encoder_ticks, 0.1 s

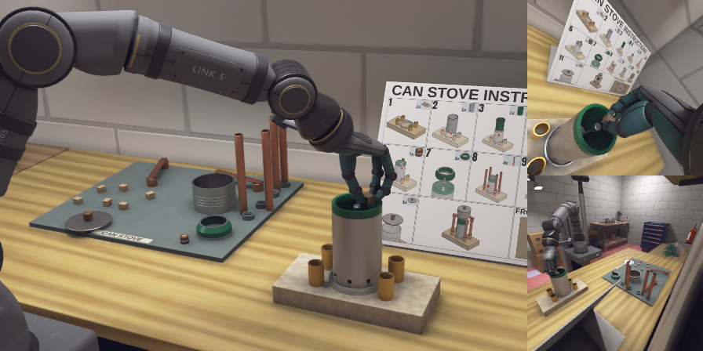R joints 34 24 -15 89 17 26 -14, 463 -385 178, 7 -6 -100, 72 -68 9, 10, tips 13 28 105, 18 50 106, 4 52 105. Torso joints 525. Base. Camera -420 -670 573, 83 43 -36, 44 -90 -5
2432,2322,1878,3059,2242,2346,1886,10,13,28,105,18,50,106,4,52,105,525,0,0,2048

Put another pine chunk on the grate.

2431,2320,1876,3057,2240,2351,1887,10,13,27,105,18,51,106,4,53,105,525,0,0,2048
